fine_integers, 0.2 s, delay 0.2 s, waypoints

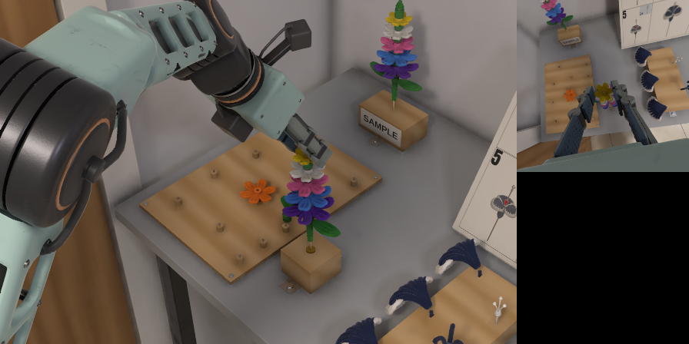R 590 -75 232, 52 -17 -84, -30 -95 1, 34. Base. Camera -152 -437 919, 65 38 -66, 46 -89 -6
59008,-7513,23204,28914,-4410,8535,3447,0,0,0

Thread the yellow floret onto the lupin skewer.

59032,-7585,23277,28914,-4413,8537,5139,-28,-5,0
